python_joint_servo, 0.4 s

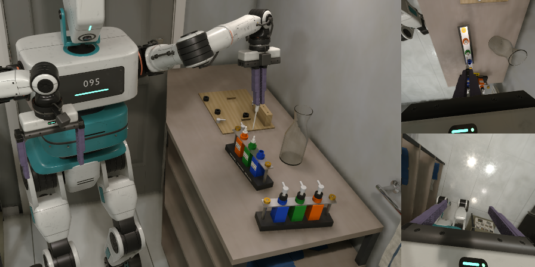R joints 121 47 -91 121 -61 97 -104, 332 -169 258, 0 0 -100, 0 -100 0, 128. L joints 121 -5 78 115 72 98 62, 291 508 282, 31 -3 -95, 10 99 0, 7. Torso joints 327. Base. Camera 1310 -381 1088, -67 45 -58, 49 87 10
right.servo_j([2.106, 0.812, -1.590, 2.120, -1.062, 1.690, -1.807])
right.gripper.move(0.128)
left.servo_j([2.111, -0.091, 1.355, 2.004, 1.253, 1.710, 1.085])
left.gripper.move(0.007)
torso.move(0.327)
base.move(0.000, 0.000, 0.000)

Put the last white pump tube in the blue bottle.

left.servo_j([2.014, -0.140, 1.447, 1.918, 1.396, 1.684, 1.263])
left.gripper.move(0.005)
